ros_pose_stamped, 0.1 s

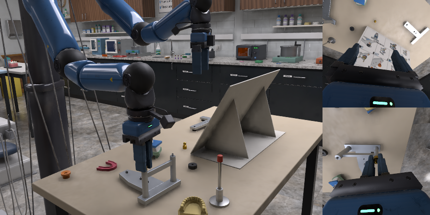R 575 -432 107, 0 0 -100, -19 -98 0, 14. L 624 -39 301, 0 0 -100, 0 100 0, 94. Base. Camera 884 -1060 439, -36 90 -25, 93 37 -4
right_pose: {position: {x: 0.5748, y: -0.4322, z: 0.1069}, orientation: {x: 0.996, y: -0.093, z: 0.000, w: 0.000}}
right_gripper: {position: 0.0140}
left_pose: {position: {x: 0.6240, y: -0.0387, z: 0.3011}, orientation: {x: 0.000, y: 1.000, z: 0.000, w: 0.000}}
left_gripper: {position: 0.0940}
base: {forward: 0.0000, left: 0.0000, turn_left: 0.000}

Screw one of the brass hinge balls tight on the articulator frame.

right_pose: {position: {x: 0.5751, y: -0.4323, z: 0.1055}, orientation: {x: 0.996, y: -0.094, z: 0.000, w: 0.000}}
right_gripper: {position: 0.0290}
left_pose: {position: {x: 0.6243, y: -0.0390, z: 0.3009}, orientation: {x: 0.000, y: 1.000, z: 0.000, w: 0.000}}
